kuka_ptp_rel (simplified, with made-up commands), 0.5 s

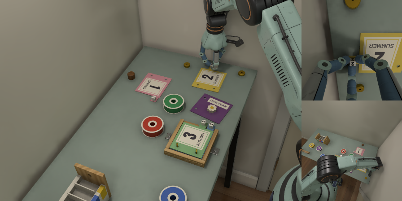R joints 72 43 80 13 54 -117, 162 -564 19, 0 0 -100, 79 61 0, 13, tips 0 -13 147, 15 8 147, -12 7 148. Torso joints 168. Base. Camera 283 425 816, 9 -71 -70, -100 -5 -8

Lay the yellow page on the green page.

PTP_REL {A1 0.27, A2 -1.71, A3 -0.32, A4 -0.30, A5 2.02, A6 0.28}
GRIP(0.0)
SET_thumb({thumb_x 0.0, thumb_y 5.9, thumb_z -3.0})
SET_index({index_x -7.6, index_y -4.3, index_z -3.9})
SET_middle({middle_x 6.4, middle_y -3.2, middle_z -4.5})
